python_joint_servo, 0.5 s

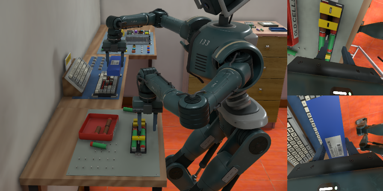R joints 100 70 -95 106 -85 94 -44, 428 -352 131, 0 0 -100, -98 18 0, 58. L joints 77 46 -85 125 80 -93 -22, 357 152 46, 1 2 -100, -98 18 0, 45. Torso joints 326. Base. Camera 581 1320 711, -16 -90 -41, -99 17 1
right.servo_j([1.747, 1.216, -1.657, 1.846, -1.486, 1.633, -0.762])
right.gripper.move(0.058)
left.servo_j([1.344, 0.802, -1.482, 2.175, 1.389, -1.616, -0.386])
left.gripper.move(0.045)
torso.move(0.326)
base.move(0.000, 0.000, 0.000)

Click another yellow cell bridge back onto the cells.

right.servo_j([1.746, 1.217, -1.658, 1.848, -1.487, 1.630, -0.761])
right.gripper.move(0.049)
left.servo_j([1.394, 0.588, -1.467, 2.049, 1.434, -1.662, -0.302])
left.gripper.move(0.058)
torso.move(0.327)
